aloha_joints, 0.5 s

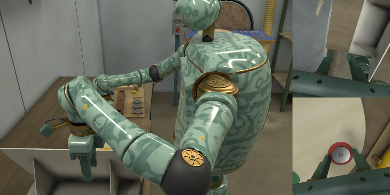R joints 45 38 -47 86 91 -114 29, 489 -285 41, 0 0 -100, 65 -76 0, 57. L joints 93 75 -73 117 144 -130 90, 380 371 297, -1 0 -100, 1 -100 0, 44. Torso joints 392. Base. Camera 194 898 769, 6 -89 -45, -100 -6 -2
[1.615, 1.318, -1.282, 2.045, 2.506, -2.275, 1.575, 0.40, 0.784, 0.670, -0.813, 1.508, 1.581, -1.994, 0.508, 0.52, 0.392, 0.000, 0.000, 0.000]

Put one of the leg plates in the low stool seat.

[1.616, 1.317, -1.283, 2.047, 2.507, -2.276, 1.578, 0.40, 0.807, 0.731, -0.808, 1.582, 1.669, -2.055, 0.542, 0.52, 0.392, 0.000, 0.000, 0.000]
